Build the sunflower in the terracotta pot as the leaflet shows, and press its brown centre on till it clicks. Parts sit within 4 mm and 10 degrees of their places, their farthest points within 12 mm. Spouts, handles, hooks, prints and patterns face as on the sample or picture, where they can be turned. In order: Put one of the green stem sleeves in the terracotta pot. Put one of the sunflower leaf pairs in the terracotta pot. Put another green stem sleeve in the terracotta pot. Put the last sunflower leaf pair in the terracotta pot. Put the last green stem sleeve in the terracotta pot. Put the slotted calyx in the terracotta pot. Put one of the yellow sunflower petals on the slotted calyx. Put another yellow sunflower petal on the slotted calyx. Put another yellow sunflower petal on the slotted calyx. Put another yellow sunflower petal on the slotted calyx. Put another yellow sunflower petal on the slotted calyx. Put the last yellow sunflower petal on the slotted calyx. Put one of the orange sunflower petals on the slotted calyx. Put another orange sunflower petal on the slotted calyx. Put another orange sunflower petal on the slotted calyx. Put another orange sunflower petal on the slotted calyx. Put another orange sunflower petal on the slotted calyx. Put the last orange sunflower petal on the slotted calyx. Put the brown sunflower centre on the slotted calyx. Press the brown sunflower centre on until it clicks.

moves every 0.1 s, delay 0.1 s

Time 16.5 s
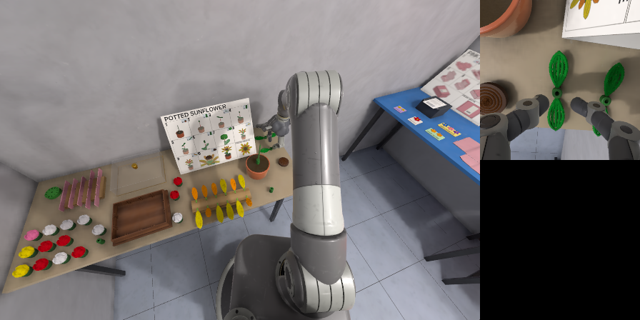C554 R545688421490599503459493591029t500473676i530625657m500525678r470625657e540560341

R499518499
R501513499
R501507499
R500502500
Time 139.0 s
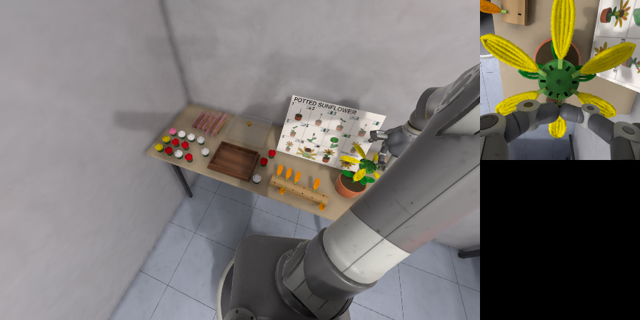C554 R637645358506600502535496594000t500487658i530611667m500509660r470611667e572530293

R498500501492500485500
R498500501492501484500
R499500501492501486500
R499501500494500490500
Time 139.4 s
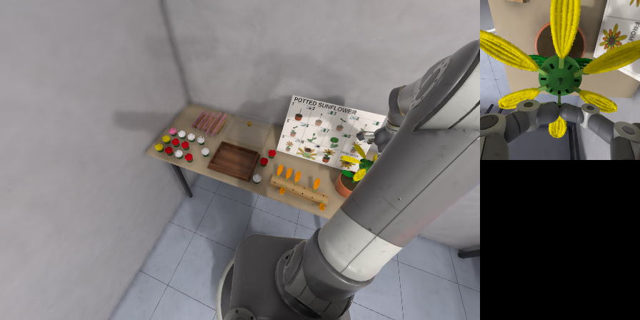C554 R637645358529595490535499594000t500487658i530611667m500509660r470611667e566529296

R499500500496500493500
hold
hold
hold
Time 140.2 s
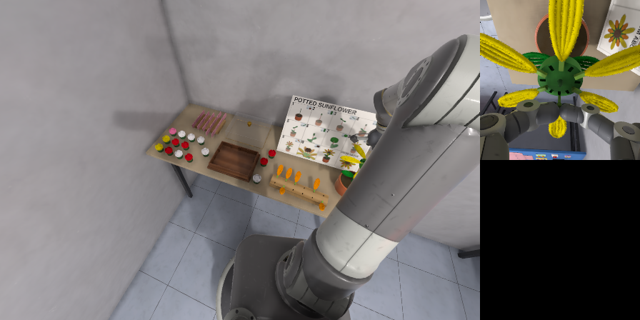C554 R636646358536592486535501594000t500487658i530611667m500509660r470611667e563530299

R499505500
R499506500
hold
hold
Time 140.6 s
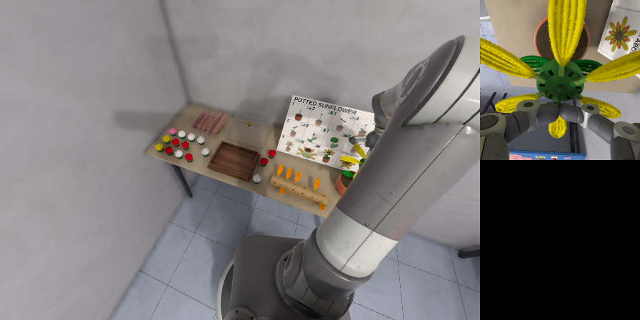C554 R636648358536592486534501594000t500487658i530611667m500509660r470611667e564530300

hold
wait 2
R500502500
R500504500
R500505500
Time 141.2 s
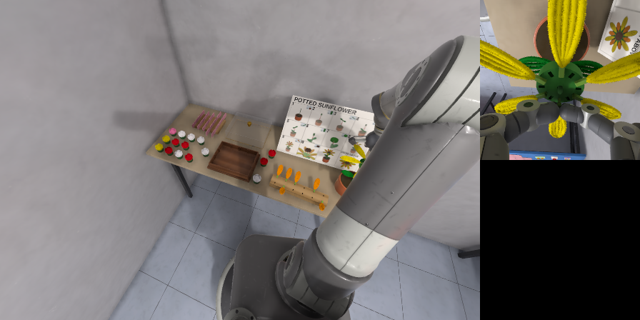C554 R636649358536592486535501594000t500487658i530611667m500509660r470611667e564530300

R500504500
hold
R500501500
hold
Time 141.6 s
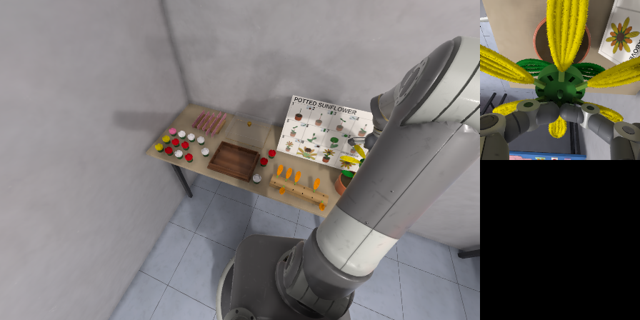C554 R636650358536592486535501594000t500487658i530611667m500509660r470611667e564531301

hold
hold
Rt500501499m500498499
Rt500501500m500499500
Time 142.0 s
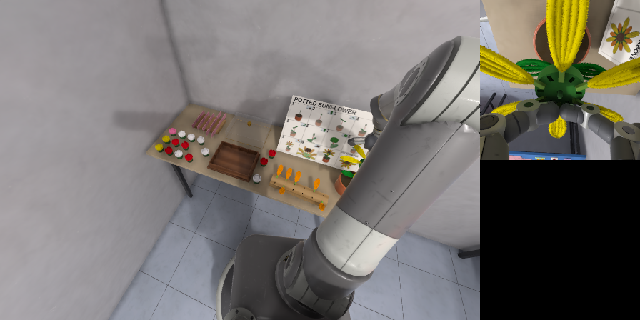C554 R636651358536592486535501594000t500487658i530611667m500509660r470611667e564531301

Rt500499500m500501500
Rt500497500m500503500
Rt500495500i500502498m500506500r500502498
Rt500496500i500503498m500505500r500503498
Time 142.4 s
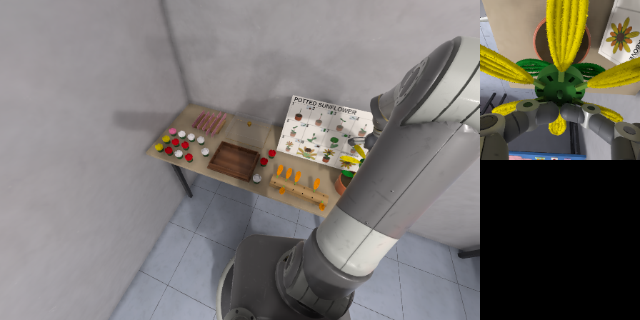C554 R636650358536592486535501594002t500486658i530611667m500511660r470611667e564531301

hold
Rt500498500m500502500
R500498500
R500489500
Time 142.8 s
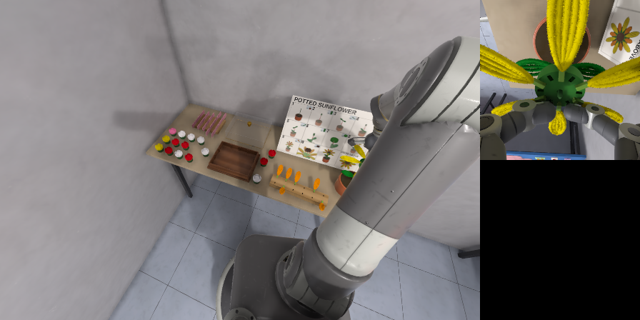C554 R636650358536592486535501594009t500483657i530614665m500515660r470614665e564531301

R498480500501499500500t500500501i500504498r500503498
R490478499501493501500t500501500i500507495r500507495
R482480498501487503500i500507494r500508494
R477485499502484504500i500505495m500499500r500506495
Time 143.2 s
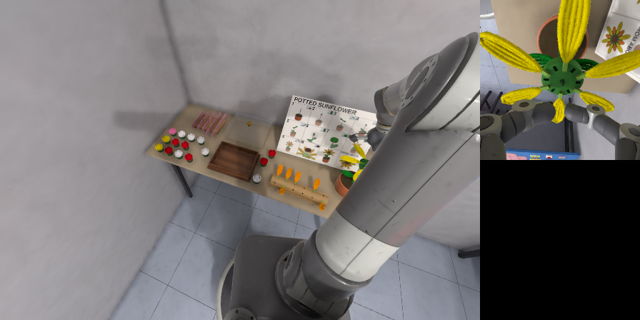C554 R633643358536593490527500596010t500482658i530619662m500516660r470619662e562528296

R476490499502483504500i500503497r500504497
R475495499501483505500i500503498
R473499499501483505500
R472503500501483505500i500505496r500501499
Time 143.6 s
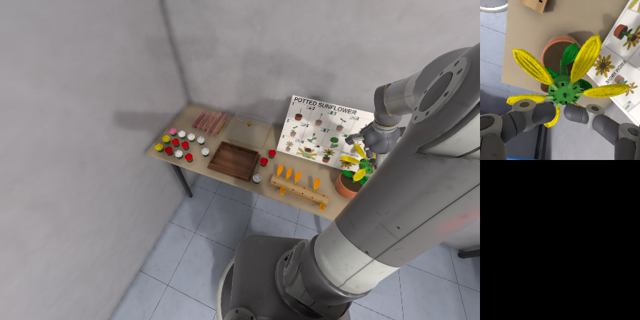C554 R622639358531595501501498600009t500483658i530618663m500515660r470623658e557524285

R470507501500483505500i500505495
R468514502500483505500i500504496
R467520502500483505500i500504497
R466524502500483506500i500503497
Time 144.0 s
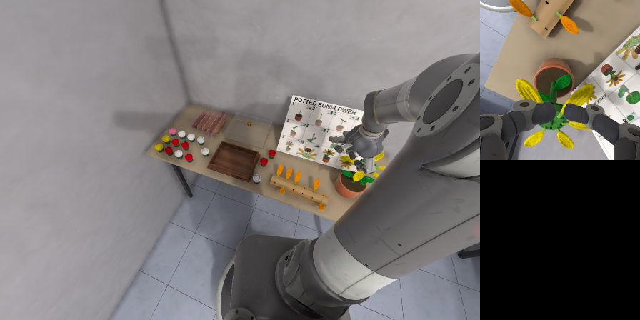C554 R608643358523597509475497597009t500483658i530621661m500515660r470623659e553523280

R466527503499483506500i500504497
R467529503499483505500
R468529502499483505500
R470527502499483505500
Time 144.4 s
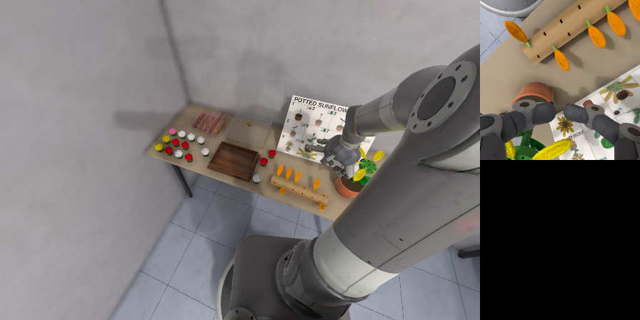C554 R593656360513599512451496587009t500483658i530625657m500515660r470623659e554523282

R472525501499483505500
R473524501498483505500
R474523501498483504500
R474523502498483504500
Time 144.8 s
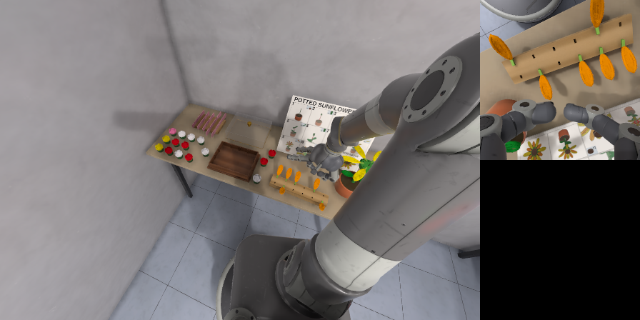C554 R581667360503599511430495571009t500483658i530624658m500515660r470623659e556525289

R475523502497483504500
R478524501497484504500
R481524501497485504500
R486521501498488503500
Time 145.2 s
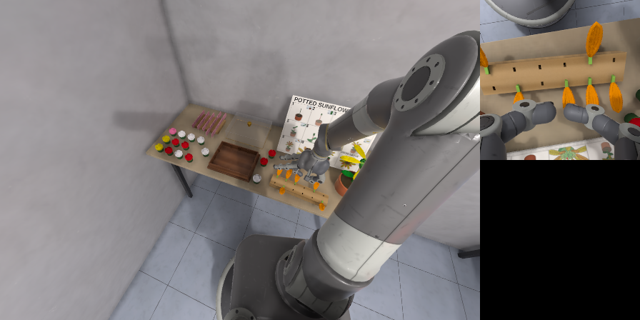C554 R570677360495600506415493552009t500483658i530624658m500515660r470623659e561529297

R492516500499492502500
R496508500
R499502500500499500500
hold
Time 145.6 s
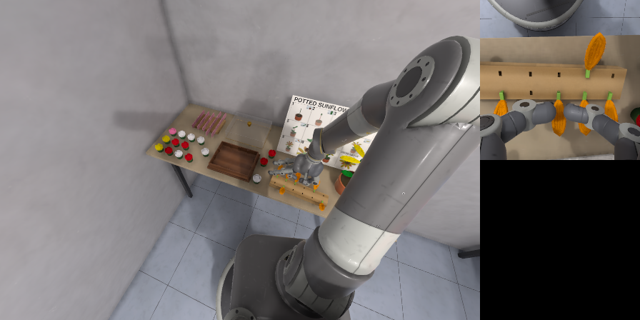C554 R567683360493600503410492543009t500483658i530624658m500515660r470623659e564532303

hold
R500508501500499500500
R499517502
R499519502500499500500
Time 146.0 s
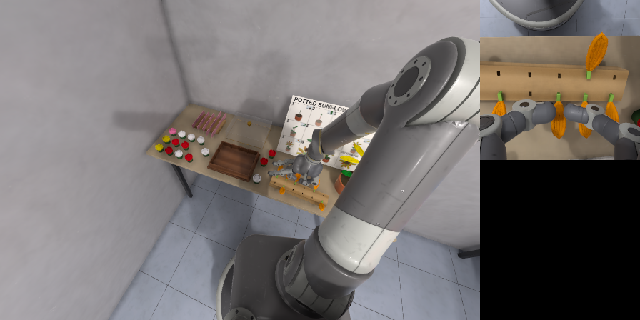C554 R567686361493600503409492542009t500483658i530624658m500515660r470623659e565533305

R500516500
R500512499
R500509500
R500505500
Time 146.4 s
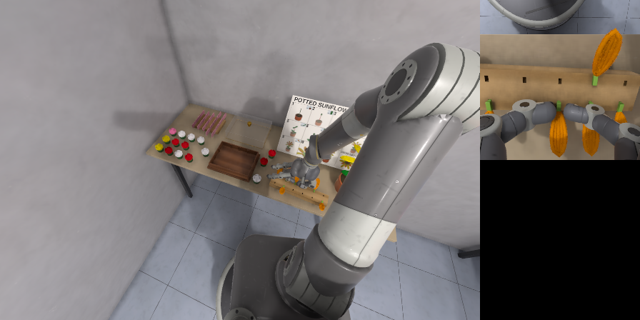C554 R566692361493600503409492541009t500483658i530624658m500515660r470623659e567537311

hold
hold
R500500500
Rt500504500m500496500
Rt500505500m500495500
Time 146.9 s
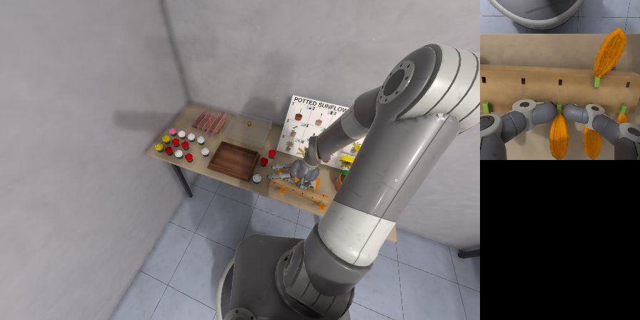C554 R566693361493600503409492541008t500483658i530624658m500515660r470623659e568537312

R500501500m500495500
Rt500504500m500495500
R500500500t500504500m500496500
R500500500t500500499i500499500m500498498r500501499
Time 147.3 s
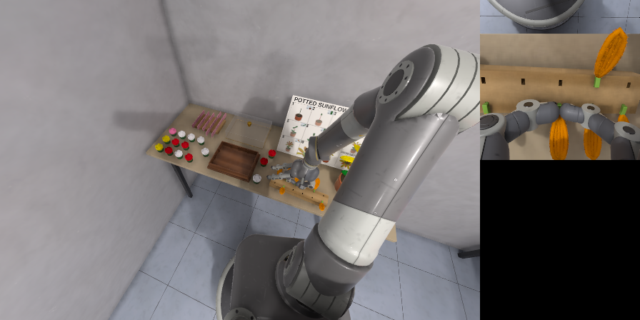C554 R566693361493600503409492541000t500487658i530624658m500510661r470623659e568538312

Ri500497502m500497497r500498502
R500502500t500500498i500496503r500496503
Rt500502499i500498501m500497499r500496503
Ri500501499r500497502
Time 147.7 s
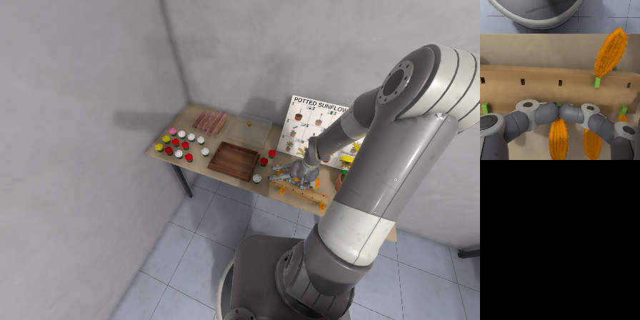C554 R566694361493600503409492541000t500487657i530616665m500509659r470618663e568538312

R500499500
R500492500
R501484500
R505475500i500503497r500504497
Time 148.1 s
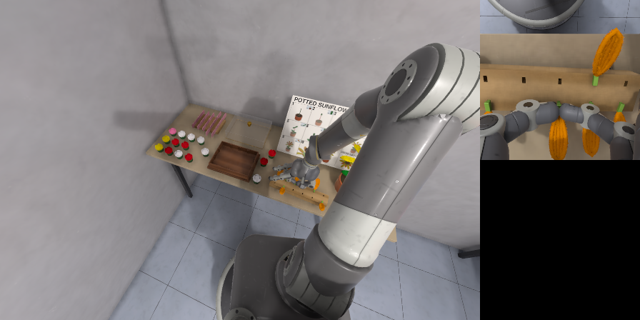C554 R566692361493600503409492541000t500487658i530613667m500509660r470613667e567537311

R511468499500499500500
R519462499
R526459499500499500500
R530459499
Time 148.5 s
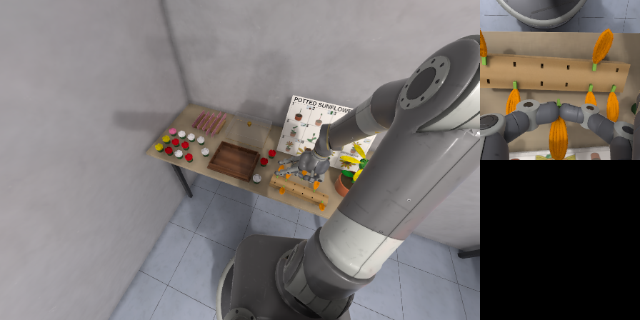C554 R573676361493600504409492540000t500487658i530611668m500509660r470614666e565531300

R532459499499499500500
R533460500499499500500
R535460500
R536461500500499500500
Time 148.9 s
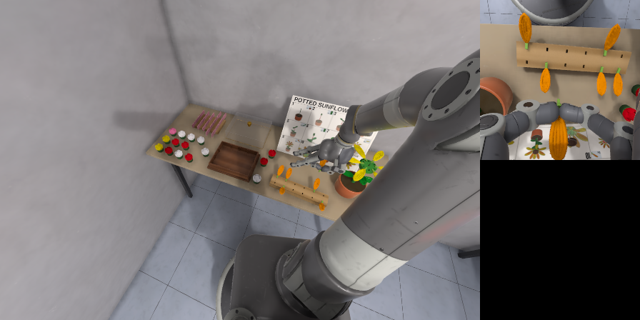C554 R587658361493600504408492539000t500487658i530611668m500509660r470615666e563526289

R537463500
R540467502
R544474503499499499500
R548484505
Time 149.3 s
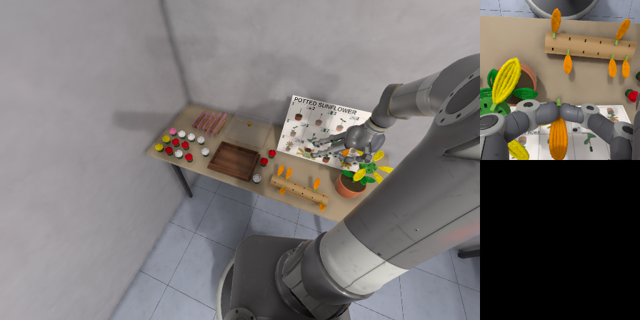C554 R604642361493600504408492537000t500487658i530611668m500509660r470615666e563525285

R550494508
R549503509
R545510508500499500500
R533513506
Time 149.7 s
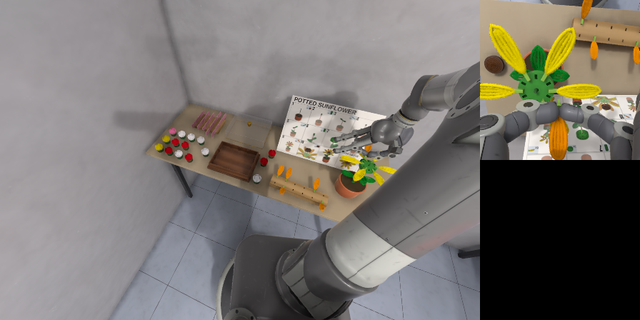C554 R625641364493600503407492537000t500487658i530611668m500509660r470615666e573529290

R521513504
R509508502
hold
hold
